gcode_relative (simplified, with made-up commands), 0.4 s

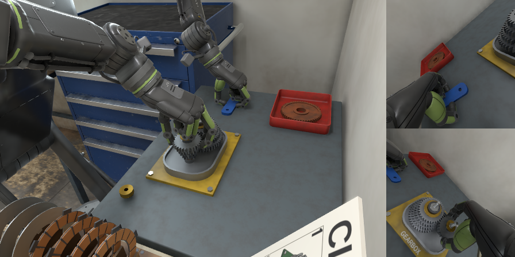R 441 -5 77, 0 0 -100, 96 26 0, 49, tips 15 14 124, 23 78 125, 6 78 125, -10 43 56, -22 41 51. L 449 270 -4, 0 -1 -100, -100 3 0, 15, tips 17 -26 107, 17 -67 108, 6 -44 74, -10 -40 66, -22 -39 60. Base. Camera 653 -393 410, -37 73 -57, 91 40 -8

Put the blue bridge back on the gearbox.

T1 G91 G1 X0.0 Y0.0 Z0.0 A0.0 B0.0 C0.0 S33.6
T2 G91 G1 X0.5 Y-0.7 Z-0.2 A0.0 B0.0 C0.0 S0.5
T2 M100 (thumb) 0.1 -1.0 -1.3
T2 M100 (index) 1.5 5.6 -1.8
T2 M100 (middle) -0.3 -0.4 -2.8
T2 M100 (ring) 0.1 0.0 -2.5
T2 M100 (little) 0.4 0.3 -2.4
